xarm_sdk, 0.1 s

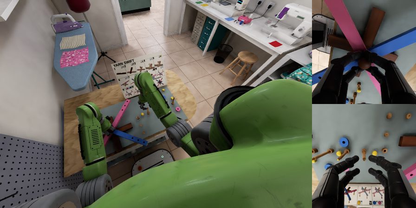R 458 -126 135, 0 0 -100, -3 100 0, 22, tips 18 -19 147, 18 19 146, -18 19 146, -18 -19 146. L 407 160 106, 0 -1 -100, 95 32 0, 1, tips 22 5 144, 18 -11 146, -18 -4 144, -18 8 145. Base. Camera 93 -28 777, 47 -21 -86, -42 -91 0
right.set_servo_cartesian([458.0, -126.1, 134.5, -179.9, 0.3, -178.3])
right.set_gripper_position(147)
right.move_thumb(18.1, -19.0, 146.8)
right.move_index(18.4, 18.8, 146.2)
right.move_middle(-18.4, 18.6, 146.4)
right.move_ring(-18.4, -18.9, 146.4)
left.set_servo_cartesian([406.7, 159.6, 105.8, -179.9, 0.6, 108.7])
left.set_gripper_position(4)
left.move_thumb(21.7, 5.2, 144.4)
left.move_index(18.4, -11.4, 146.4)
left.move_middle(-18.4, -3.7, 144.1)
left.move_ring(-18.4, 8.3, 145.4)
base.move(0.0, 0.0, 0.0)

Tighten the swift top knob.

right.set_servo_cartesian([456.0, -126.4, 132.4, -179.9, 0.2, -178.3])
right.set_gripper_position(149)
right.move_thumb(18.1, -19.1, 146.8)
right.move_index(18.4, 19.1, 146.3)
right.move_middle(-18.4, 18.9, 146.5)
right.move_ring(-18.4, -19.2, 146.4)
left.set_servo_cartesian([406.7, 159.4, 104.4, -179.8, 0.6, 108.7])
left.set_gripper_position(59)
left.move_thumb(18.7, 13.2, 146.4)
left.move_index(18.4, -11.9, 147.0)
left.move_middle(-18.4, -13.7, 147.1)
left.move_ring(-18.4, 12.3, 146.8)
base.move(0.0, -0.1, 0.0)
